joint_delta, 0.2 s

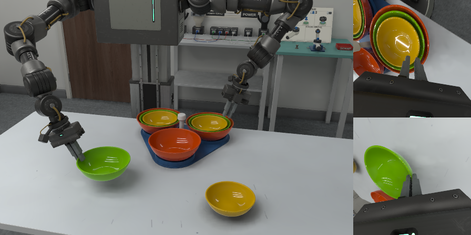R joints 74 17 -107 65 -45 12 -40, 592 -87 95, 0 42 -91, 0 -91 -42, 3. L joints 29 91 -93 132 -22 -19 118, 178 398 113, 7 -32 -94, -21 92 -33, 13. Torso joints 834. Base. Camera 1577 423 739, -89 -16 -42, -17 99 0

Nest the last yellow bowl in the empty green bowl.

R532510521587466468549497 L538499551474434548573519 B500500500
